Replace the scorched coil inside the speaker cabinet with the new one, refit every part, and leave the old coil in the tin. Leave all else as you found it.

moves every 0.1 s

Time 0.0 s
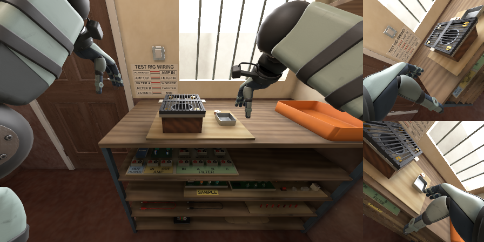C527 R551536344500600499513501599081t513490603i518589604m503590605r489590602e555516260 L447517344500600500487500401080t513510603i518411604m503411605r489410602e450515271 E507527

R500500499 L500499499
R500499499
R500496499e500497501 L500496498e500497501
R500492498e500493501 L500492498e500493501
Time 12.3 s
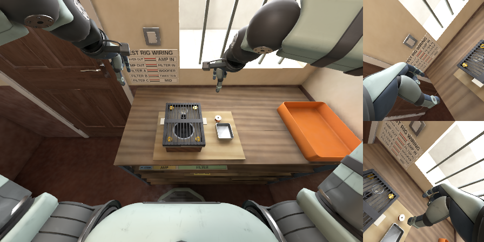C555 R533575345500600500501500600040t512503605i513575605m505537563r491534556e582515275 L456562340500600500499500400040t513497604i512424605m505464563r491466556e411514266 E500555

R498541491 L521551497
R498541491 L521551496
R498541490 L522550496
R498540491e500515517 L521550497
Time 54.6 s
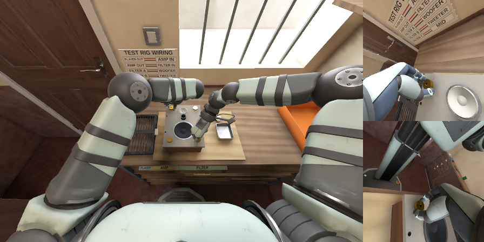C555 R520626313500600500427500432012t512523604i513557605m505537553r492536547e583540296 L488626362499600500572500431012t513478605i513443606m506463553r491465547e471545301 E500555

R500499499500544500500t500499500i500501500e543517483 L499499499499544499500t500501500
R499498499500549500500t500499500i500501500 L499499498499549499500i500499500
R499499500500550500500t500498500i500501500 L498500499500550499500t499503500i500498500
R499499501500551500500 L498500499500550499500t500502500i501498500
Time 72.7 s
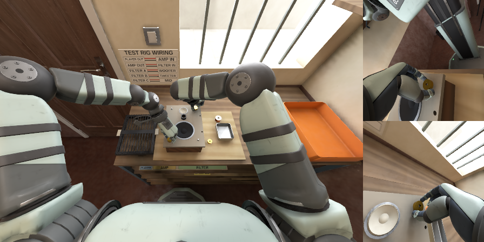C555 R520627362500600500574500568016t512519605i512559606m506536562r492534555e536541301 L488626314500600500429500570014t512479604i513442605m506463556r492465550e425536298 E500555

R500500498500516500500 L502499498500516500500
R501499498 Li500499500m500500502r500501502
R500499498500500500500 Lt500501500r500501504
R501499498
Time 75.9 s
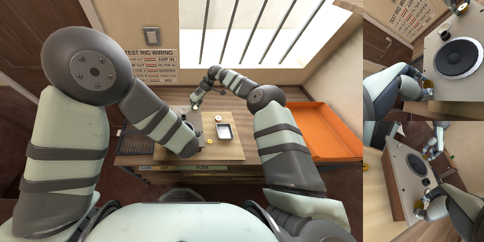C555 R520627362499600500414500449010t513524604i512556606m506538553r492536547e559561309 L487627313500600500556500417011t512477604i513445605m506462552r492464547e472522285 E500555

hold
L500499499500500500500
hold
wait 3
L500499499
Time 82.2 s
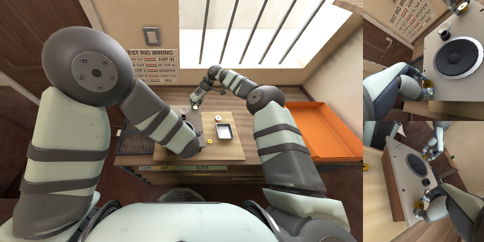C555 R520627362500600500414500449010t512524604i513556605m505538553r492535547e559562309 L487627313499600500555501417010t513477604i514445605m505462552r492464547e473522285 E500555

R500499498500502500500t500506499i501493499 L501499498500501499500t502493498i500508498
R500499498500506500500t501500500i500499500 L501499498500505499500t500501500i500501500
R500499498500522500500t500499500i500501500 L501499498500521500500i501500500e484497505
R500499498500538500500 L500499499500538500500t500501500i501500500
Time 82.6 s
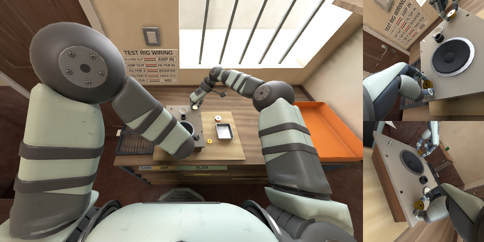C555 R520627362500600500405500468013t512523604i513558606m505538553r492535547e561557308 L487627313500600500536500407013t513478604i514443606m505462552r492464547e470521285 E500555

R500498498500546500500t500499500i500500499 L499499498499546500500t500501500
R499498499500547500500e519466485 L498499498500546500500t500502500i500499500
R499499500500543500500 L498500499500542500500t500502500i500499499
R500499500500538500500i500499500 L498501500500539500500
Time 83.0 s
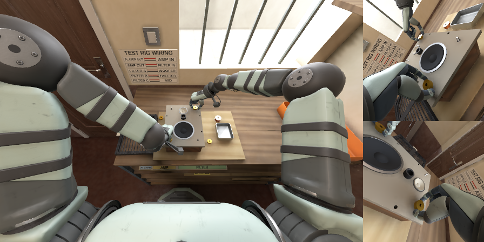C555 R520627362500600499406500533014t512522604i513559605m505538553r492535547e569542302 L487626314500600500473500404015t513480604i514442605m505462552r492464547e448521291 E500555

R500499500500536500500 L499501500500537500500
R499499499500536500500 L499500499500537500500i499499500m500501504r500501504e424531503
R499499499501537500500 L499500498500538500500m500500505
R499499499501540500500 L499500499500541500500m500500505r500500505
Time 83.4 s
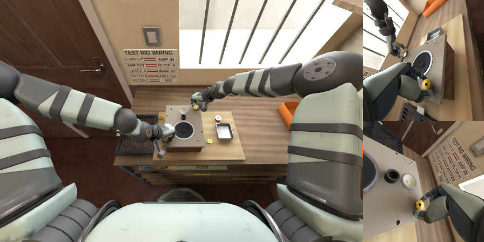C555 R520627362500600500437500577014t512522604i513558605m505538553r492535547e569535298 L488626313500600500427500432015t513480604i513441605m505463556r492465550e418532292 E500555

R499498499500544500500 L499500499500545500500m500500505r500501505
R500499499500548501500 L500499499500549500500m500501504
R500500499500551501500 L501499499500552500500m500500502r500501503
R500500499500551500500 L501499499500552499500m500500502
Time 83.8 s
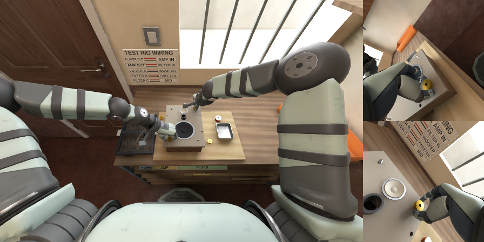C555 R520627362500600500502500600014t512522604i513558605m505538553r492535547e557531298 L488626314500600500400500497015t513480604i513441605m505463561r492466555e409538291 E500555

R501500499500551500500 L501499499500551499500
R501500499500552500500 L501499498500551500500
R501500499499552500500 L502499498500551500500
R501500499500544500500 L502499498499544500500e541496515
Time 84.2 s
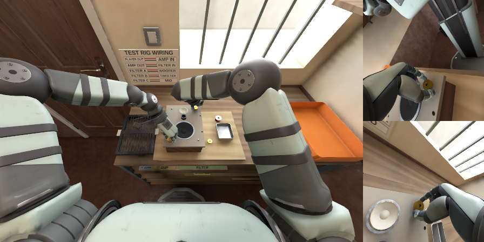C555 R520627362500600500569500572014t512521604i513558605m505538553r492535547e537538300 L488626314500600500424500565015t513480604i513441605m505463562r492466555e423536297 E500555

R501499498500524500500 L501499498499524500500
L501499498
hold
hold
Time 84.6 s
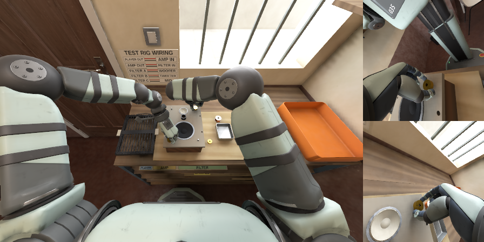C555 R520626362500600500578500562014t512521604i513558605m505538553r492535547e531542300 L488626313500600500434500575015t513480604i513441605m505463562r492466555e428536299 E500555

R501500499m500500501r500500501
hold
R501501500
Rt500499500m500499502r500499501
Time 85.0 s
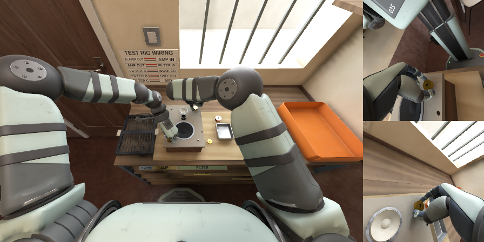C555 R520627362500600500578500563014t512521604i513558605m505538554r492535548e531543300 L488626313500600500433500575015t513480604i513441605m505463562r492466555e428536299 E500555

hold
hold
R501500498500499500500t501502500i500499500m500500508r500499507 L501499499500499500500t500498500i500501500
R501500498500497500500t501504500i500497500 L501499499500497500500t500496500i500504500
R501499499500496500500r500500505 L501500499500496500500t500496500
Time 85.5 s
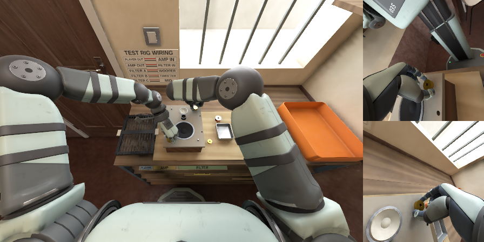C555 R520627362500600500577500564012t512522604i513557605m505536561r492533554e531542300 L488626313500600500432500573014t513479604i513442605m505463562r492466555e428536299 E500555

R501499499500496500500t500499500i499499500 L500500499500496500500t499501500i499504500
R501499499500494500500t500504499i500496499m500500499 L501499498500494500500t500499500i499500500
R501499499501490500500t501510498i501491498m500500497r500500498 L501499499501491500500t501494499i501505499
R501499499501481500500t501514496i502487496 L500500499501481501500t502487497i502510497m500500497r500500498
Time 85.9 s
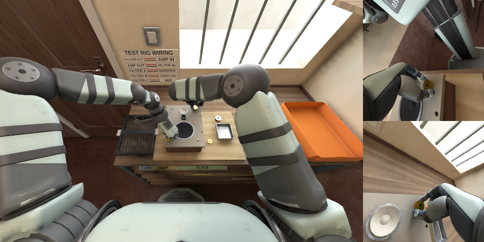C555 R520627362500600500570500571011t513523604i513556605m505537561r492534555e534540300 L488626313500600500425500567012t512479605i513444605m505463562r492466555e425537298 E500555

R501499499500470500500m500500497r500500497 L500500499500470501500t502485496i502513496
R501498499500460500500t501514496i502488496m500500497 L500500498500460500500r500500497
R501498499500453501500r500500498 L500500498500453500500i501513496m500500497
R501498499500451501500t500514496i502488497m500500497r500500498e550491498 L500500498500450501500r500500498e474505487
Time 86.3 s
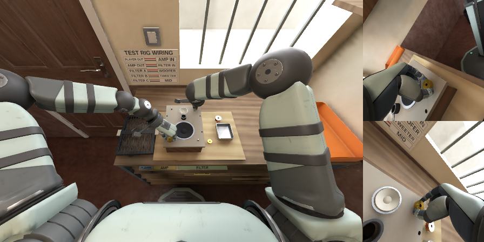C555 R520627362501600499522500598010t513523604i513555605m506537558r492534552e548532298 L488626313500600500401500517010t512477604i513445605m505463558r492466552e412539293 E500555

R501498499501450500500r500500498 L500500499500449501500m500500497r500500498
R501499499501449500500 L500500499501449501500r500500498
R501499499500449500500m500500498r500500498 L500500499501450501500m500500498r500500498
R501499499500454500500 L500500499501455501500
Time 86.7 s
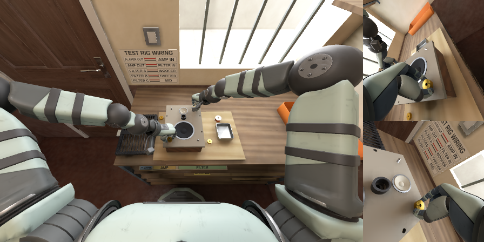C555 R520627362500600500451500587010t513524604i513555605m506537555r492534550e565532298 L488626313500600500416500446010t512476604i513444605m505463555r492466550e411536291 E500555

R501499499500459500500 L500499499501459500500m500500498r500499498
R501499499500462500500i502487496m500501498r500501498 L500499499500462500500
R501499499500462500500 L500499499500463500500e569475503
R501499499500462500500 L501498499501463500500
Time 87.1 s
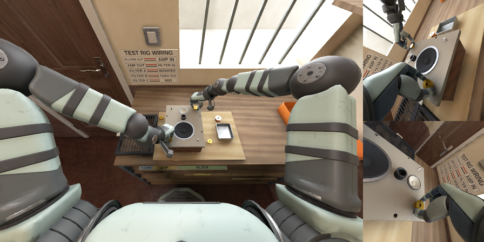C555 R520627362500600500411500546010t513524604i513556605m506538553r492535548e570538300 L487627313500600500458499409010t513477604i513445605m505463554r492465548e434525292 E500555

R500499499500461500500 L501498498501461500500m500499499r500499499
R500499499500458499500r500501499 L501499499500456500500
R500499499500454499500 L501499499500453499500
R499499498500451499500 L500498499501451499500e543506492
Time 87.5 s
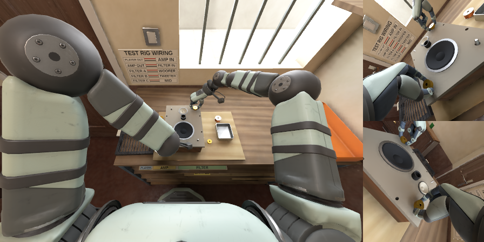C555 R520627362499600500401499486010t513524604i513556605m506538552r492536547e565550306 L487627314499600500518500402010t512477604i512445605m505462553r492464547e464520287 E500555

R500500498500457499500 L500499498500456500500
R500499498500476499500 L500499498500475500500
Rt499512497
hold
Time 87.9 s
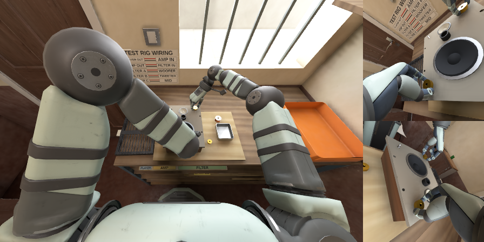C555 R520627362500600500414500449010t513525604i513557605m506538552r492536546e559562309 L487627313500600500555500417010t512477604i512444605m505462553r492464547e472522285 E500555

hold
hold
R500499498500502500500t500510497i502487496 L501499498500501500500t501489497i502512497
R500499498500506500500t500504499i501495499 L501499498500505500500t501495499i501505499
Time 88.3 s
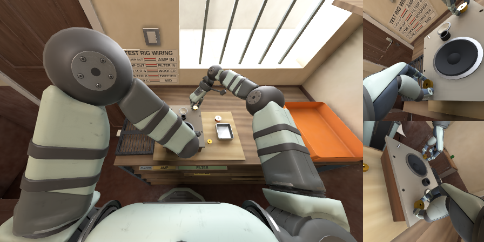C555 R520627362500600500414500450010t512525604i513556605m506538552r492536546e559562309 L487627313500600500555500416010t512476604i512444605m505462553r492464547e472522286 E500555

R500499498500521500500t500499500i500501500 L500499499500521500500t500501500i500500499
R500499499500537500500e521463489 L500499499499538499500i500500499
R500499499500546500500i500501500 L499499499499546500500t500501500i500499500
R499499498500546500500t501499500 L499499499500546500500t500501500e441502515
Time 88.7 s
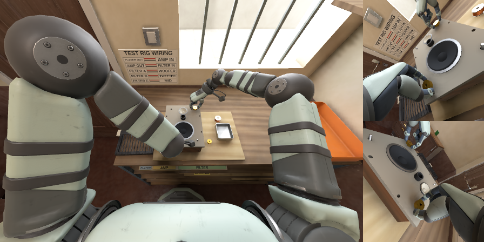C555 R520627362500600500400500494013t512523604i513559605m506538552r492536546e566548305 L487627314499600499511499401013t513478604i512442605m505462553r492464547e461520288 E500555

R499499499500543500500t501498500i500501500 L498500499500543499500t500502500i500499500
R499499500500539500500t500498500 L498501499500539499500
R499499500500537500500 L498501499500537500500t500501500
R499499499500536501500t500498500m500499502r500499502 L499500499500537500500t500501500m500501504r500501503
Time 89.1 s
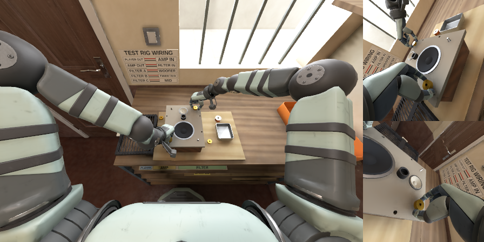C555 R520627362500600499414501551015t513522604i513560606m506538552r492536546e571538300 L488627313500600499454499411015t513479604i512441605m505462553r492464547e432525292 E500555

R499498499501537500500i500499500m500499505r500499504 L499499499500538500500m500501506r500501504
R499498499501539500500m500499507r500498506 L499499499500540500500m500501506r500502505e449530494
R499499499500544500500t500499500m500499506r500499505 L500500498500546500500m500500505r500501505
R500500499499549500500m500500505r500499504 L500500499500550500500m500500504
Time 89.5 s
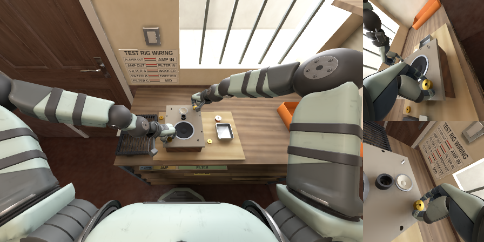C555 R520627362500600500457500590015t512520604i513559605m506536559r492534552e566533298 L488626313500600499412499452015t513480604i512441605m506464559r492466553e410537291 E500555

R500499500500551500500r500500503 L500500500500551499500m500500502r500500503
R500499500500551500500 L501499499500551499500m500500502
R500500499500551500500 L501499498500551500500
R501500499500551500500 L502499498500552500500
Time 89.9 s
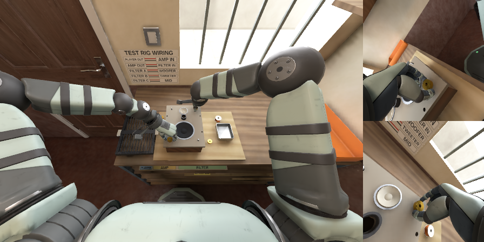C555 R520627362500600500530500595015t512520604i513559605m506537562r492534555e547534299 L488626314500600500403500525015t513480604i512441605m506464562r492466556e414538294 E500555

R501500499500551500500 L502499498500552500500e542496518
R501500498500544500500 L502498498500544499500
R500500497500524500500 L501498498499523499500
R501499498500508500500 L501499498500507500500
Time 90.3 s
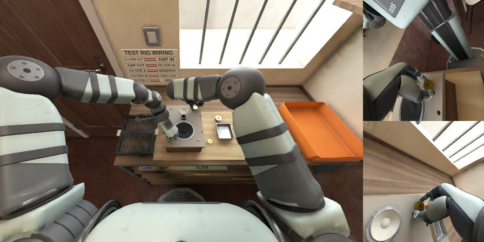C555 R520627362500600500578500563016t512520604i513559605m506537562r492534555e532543300 L488626313500600500433501574015t513480604i512441605m506464562r492466556e428536298 E500555

hold
hold
R501500499500498500500t500502500i500497500 L500500499500498501500i500501500
R501500499500496500500t500504500i500495500 L500500500500497500500i500503500
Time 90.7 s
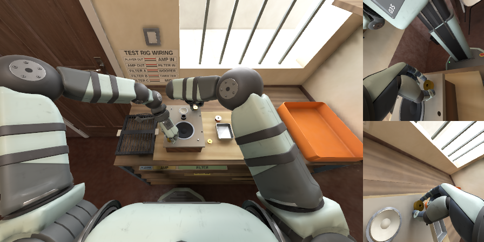C555 R520627362500600500578500563015t512520604i513559606m506537562r492534555e531543301 L488626313500600500433500574015t513481604i512441605m506464562r492466556e428536299 E500555

R501499498500496500500i500494500 L500500499500496500500
R501499498500496500500t500499500 L500499498500496500500i500503500
R501499499501494500500t500505499i500494498 L501499498500494500500i500503500
R501499499501490500500t501510497i502489496m500500498r500500498 L501499499500490500500i500504500
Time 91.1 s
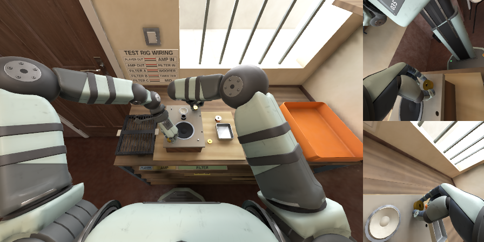C555 R520627362500600500573500568012t513521604i513555606m506537562r492534555e533541300 L488626313500600500428500570014t513480604i512444605m506464562r492466556e426537298 E500555

R500499498500481500500t501515496i502486495m500500497 L500500499500481501500t500496500i500502500
R501499498500471500500i502487496r500500497 L500500499500470501500t501491498i502507498m500500498r500500498
R501498499500460500500m500500497 L500500499501459500500t501487496i502512496m500500497
R501498499500453500500i502487496r500500498 L500500499501453500500t502488497r500500497
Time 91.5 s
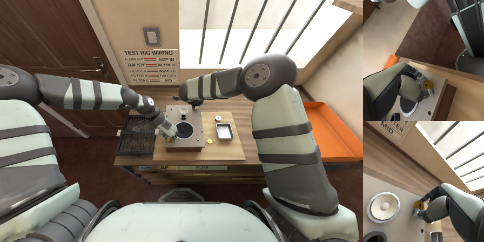C555 R520627362501600500540500592010t513523604i513555605m506537559r492534552e544535299 L488626313500600500406500535010t512477604i513445605m506464561r492466554e415539295 E500555

R501499498500449501500m500500497r500500498e552491498 L500499499500450501500t502487497i501513496m500500497
R501499498500449501500r500500498 L500499499500449501500t502488497r500500498
R501498499501450500500 L500500499501449501500m500500497r500500498e498496496
R501498499501450500500t499512497i502486496m500500498r500500498 L500499499501450500500r500500498
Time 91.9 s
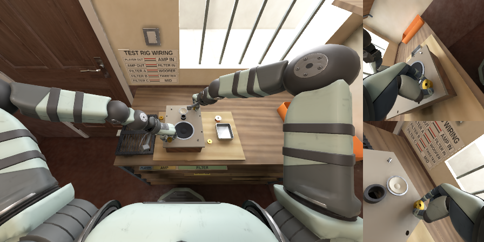C555 R520627362500600500467500595010t514523604i512555605m506537556r492534550e563532298 L488626313499600500408499462010t512476604i513445605m506463558r492466551e408538290 E500555

R501499499500454500500 L500499499501455500500
R502499499500459500500 L500499499501460500500m500500497r500500498
R501499499500462500500m500501498r500501499 L500499499500462501500
R501499499500462500500 L500498499500462500500
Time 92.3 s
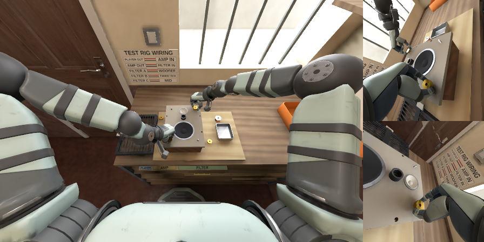C555 R520627362500600500418500558010t514524604i512555605m506537554r492534548e570537299 L487626313500600500446499416010t513476604i512445605m506463554r492466549e426528293 E500555

R501499499500462500500 L500498499501461500500m500499499r500499498
R501499498500460499500 L501498499501460500500
R501499498500457499500r500501499 L501498499500456500500
R500499498500454499500 L500498499500453500500e556501489
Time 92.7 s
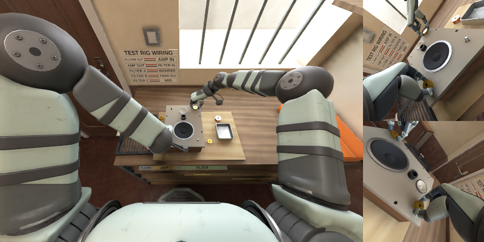C555 R520627362500600500400500502010t513524604i512556605m506538553r492535548e567546304 L487627313499600499503499400010t512477604i513445605m506463553r492465547e458520288 E500555

R500499498500453499500 L500498498501451500500m500500499r500499499
R500500498500459500500t499511497i503484495 L500498498501458499500
R501499498500477500500 L500498498501476499500
L500498498500493500500
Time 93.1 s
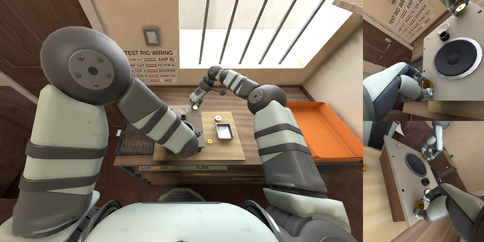C555 R520627362499600500414499449010t513524604i513556606m506538553r492536547e559561309 L487627313500600500555500417010t512477604i513445605m506463552r492464547e472522285 E500555

hold
hold
L500499499500500500500
hold
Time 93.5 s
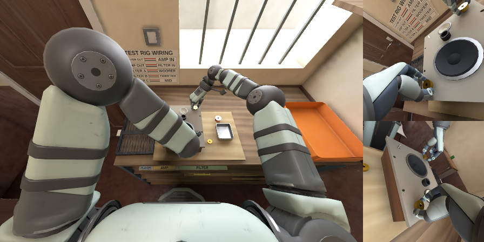C555 R520627362499600500414500449010t512524604i513556606m506538553r492536547e559562309 L487627313500600500556500417010t512477604i513445605m506463552r492464546e472523286 E500555

hold
hold
L500499499
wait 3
R500499498500502499500t500508497i501487496 L500499498500502500500t502491498i502511497
R500499498500507499500t500503499i501495499 L500498498500506500500t501496499i501504499
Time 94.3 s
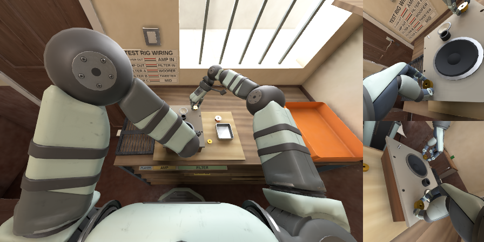C555 R520627362500600500414500449010t512524604i513556606m506538553r492536547e559562309 L487627314500600500555500416010t512477604i513445605m506463552r492464546e472523286 E500555

R500499498499523500500t500499500i501500500 L500498498500522500500t500501500i500499500
R501499499499539500500i500501500 L500498498500538500500
R500498498500547500500i500501500 L500499498500545500500t499501500
R499498499500547500500t500499500 L499500498500546499500i500500499e440502516
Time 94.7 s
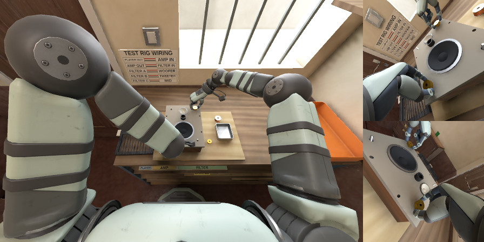C555 R520627362500600500400500493013t512523604i513559606m506538553r492536547e565548305 L487626313499600500512500401013t513478604i512443605m506463552r492464546e462520287 E500555

R499499499500544500500t500498500i500501500 L498500499499543499500t499501500i500499500
R500500500500540500500 L498500499500539500500t500501500
R500499499500537500500 L498500499500537500500
R500498498500537500500t501499500m500499504r500499503 L499500499500537500500
